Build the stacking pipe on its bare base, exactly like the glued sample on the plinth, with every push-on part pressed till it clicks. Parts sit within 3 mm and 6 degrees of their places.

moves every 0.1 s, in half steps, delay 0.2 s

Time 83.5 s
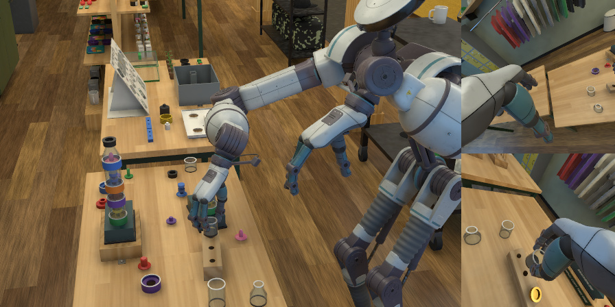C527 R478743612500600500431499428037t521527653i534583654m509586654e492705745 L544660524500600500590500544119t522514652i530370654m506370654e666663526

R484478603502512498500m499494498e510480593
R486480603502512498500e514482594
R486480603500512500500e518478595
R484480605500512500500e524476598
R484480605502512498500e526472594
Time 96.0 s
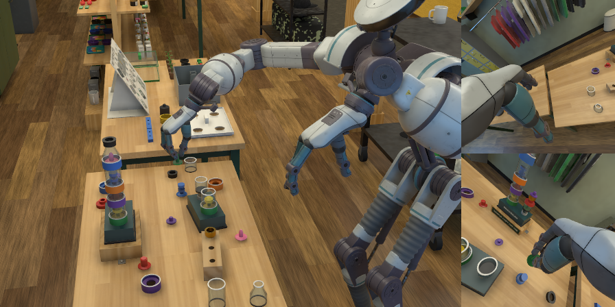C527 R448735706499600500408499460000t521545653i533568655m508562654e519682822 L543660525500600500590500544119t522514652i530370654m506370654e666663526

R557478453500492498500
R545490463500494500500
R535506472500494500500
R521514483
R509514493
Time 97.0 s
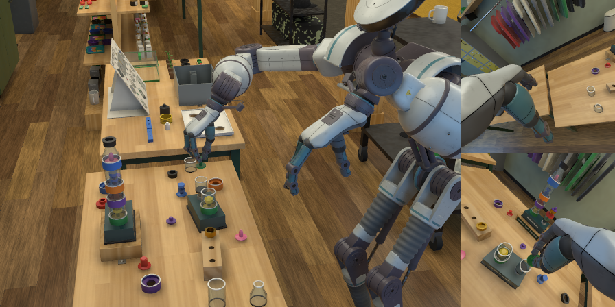C527 R468730690500600500412500452000t521545653i533568655m508562654e514685816 L543660525500600500590500544119t522514652i530370654m506370654e666663526

Ri500498499
hold
hold
R500510500t500504499i499496499
R500520502500500502500
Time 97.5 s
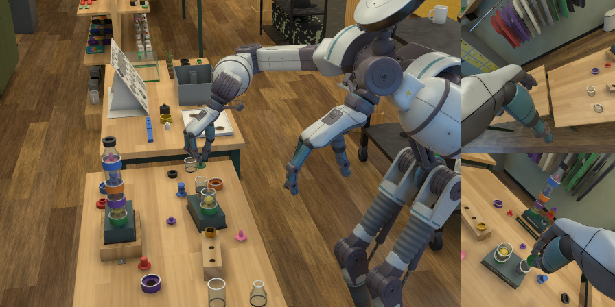C527 R468730690500600500412500452000t521545653i534568655m509563654e514685816 L543660525500600500590500544119t522514652i530370654m506370654e666663526

R500530502t500503499i499497499
R500534502498500502500
R500536502
R502532500
R502526500
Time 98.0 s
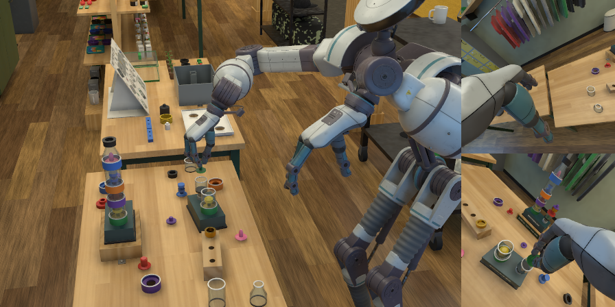C527 R468736690499600499412499452000t521545653i534568655m509563654e515687817 L544660525500600500590500544119t522514652i530370654m506370654e666663526

R500520500
R500514500
R500514500
R500514500
R500514500
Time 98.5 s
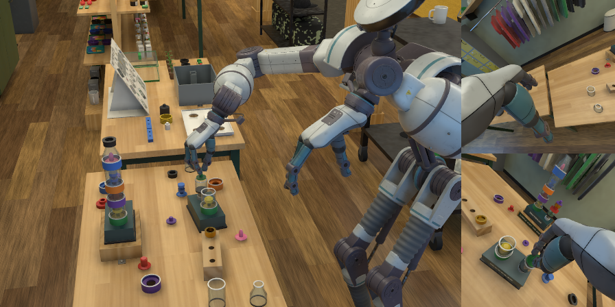C527 R468742690499600499412499452000t521545653i534568655m509563654e516689817 L543660525500600500590500544119t522514652i530370654m506370654e666663526

hold
hold
R500500500
hold
hold
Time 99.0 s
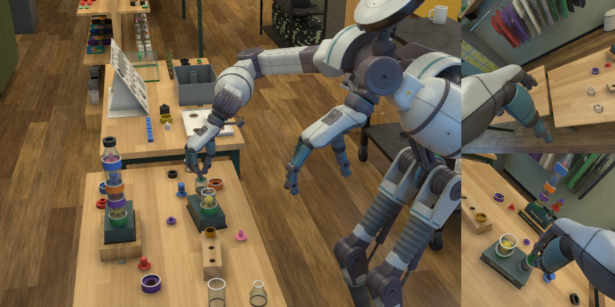C527 R468745691499600499412499452000t521545653i534568655m509563654e516690817 L544660525500600500590500544119t522514652i530370654m506370654e666663526

R500502500
R500504500
R500508500e498496500
R500510500t501504499
R500508500
R500510500
R500508500
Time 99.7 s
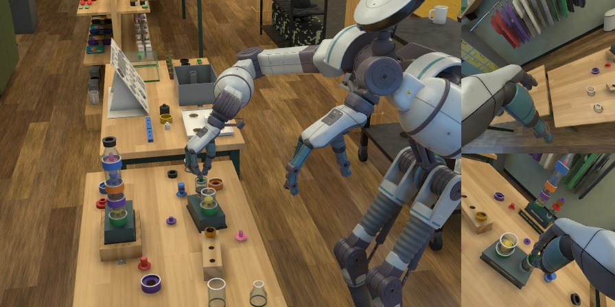C527 R468746690499600499412499452000t521545653i534568655m509563654e516690817 L544661525500600500590500544119t522514652i530370654m506370654e666663526

R500506500
hold
hold
hold
R500498502t501502499i500499499
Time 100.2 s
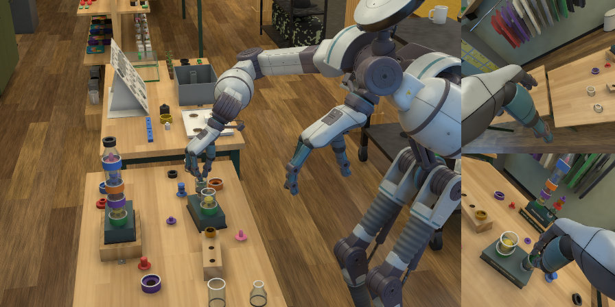C527 R468748690499600499412499452000t521545653i534568655m509563654e516690817 L543660525500600500590500544119t522514652i530370654m506370654e666663526

Rt500501500i500499500
R500498500t500499500i500501500m500501500
hold
Rt500499500i500501500m500502500
Rt500498500i500501500m500503500
Rt500495500i499505500m500507500
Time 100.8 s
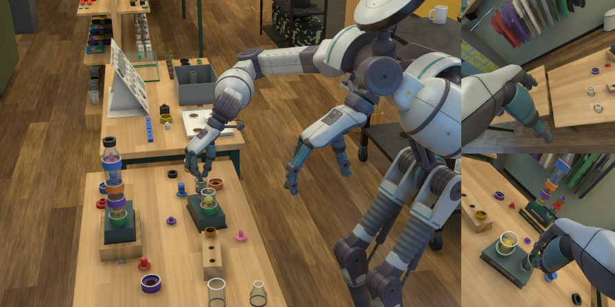C527 R468748691499600499412499452002t521544653i534570655m509563654e516690817 L543660525500600500590500544119t522514652i530370654m506370654e666663526

R500498500t500492500i500510499m500515500
R500492500t500489500i500513499m500522500
R500484500t500488500i500514499m500521500
R496472501t500488500i500510500m500512501
R489464502t500489500i500509501m500507501
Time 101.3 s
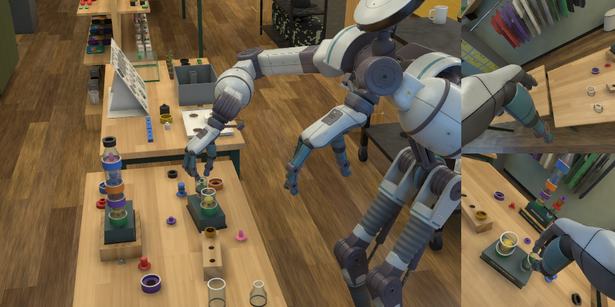C527 R468747691499600499412499452022t521536653i534579654m509578653e516690817 L543660525500600500590500544119t522514652i530370654m506370654e666663526

R471470501500504500500t501489500i500508501m500507501
R451486502500506500500t501488500i500510500m500509500
R428504504502506500500t500488500i500510500m500511500
R414518505502508500500i500509500m500508500e484506477
R404526506500510500500t500496500e482508475
